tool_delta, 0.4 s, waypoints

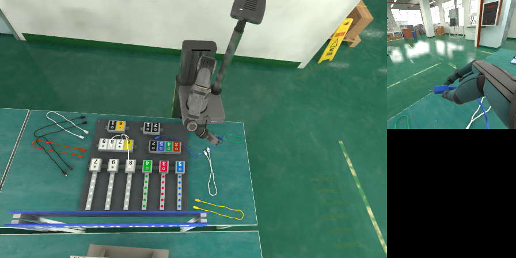R 327 1108 532, 69 64 34, 49 -7 -87, 0, tips 11 31 104, 20 49 106, 6 38 53. Base. Camera 1366, 13 88 46, 99 -15 0

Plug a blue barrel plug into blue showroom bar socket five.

R585485426497506496500t509517493i497481491m500500500 B500500500
